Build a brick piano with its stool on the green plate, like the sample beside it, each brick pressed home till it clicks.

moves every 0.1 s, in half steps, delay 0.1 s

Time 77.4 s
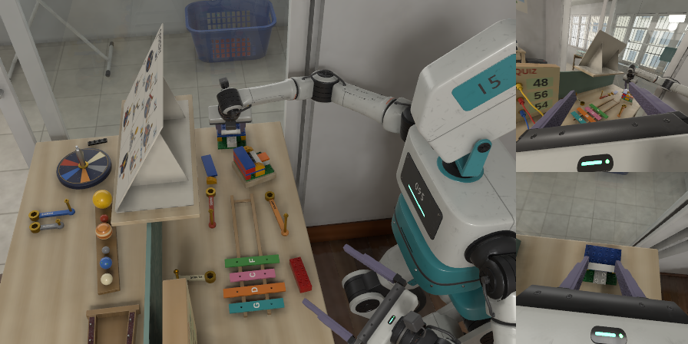C547 R477783567496585552600500509063e550733559 L536727392429507570563462568128e631778332

R502522496498500500500
hold
hold
R500510498
R500502500498500498510
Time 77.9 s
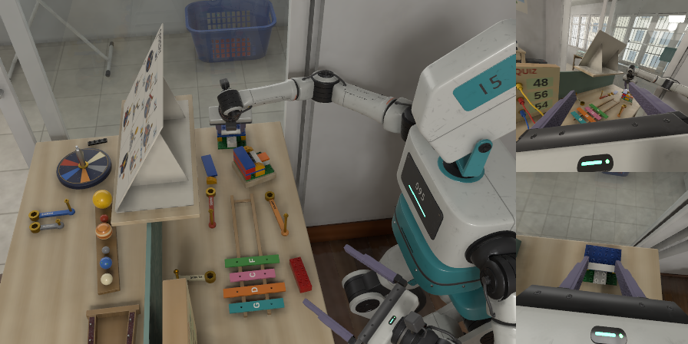C547 R477783567495585553600500508063e550733559 L536727392429507570563462568128e631779332

R500502500500500500509
R502500500500500500500e500492502
R502502502
R500502502
hold
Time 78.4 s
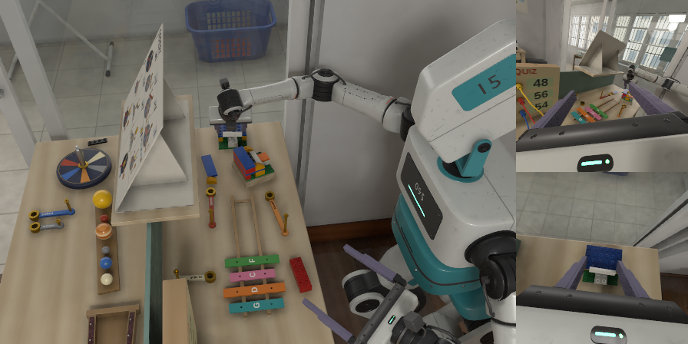C547 R478783567495585553600500508072e550732560 L535727392429507570563462568128e631778332

hold
R500492498
R500484498500500500460
R500484498500500500460
R500494498500500500460
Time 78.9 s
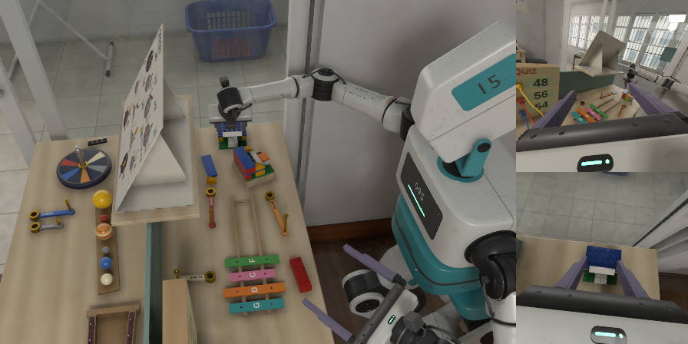C547 R478781567496585552600500508072e550731559 L535727392429507570563462568128e631778332

R498500500500500500464
hold
hold
R500502500
R500512500
R502522498
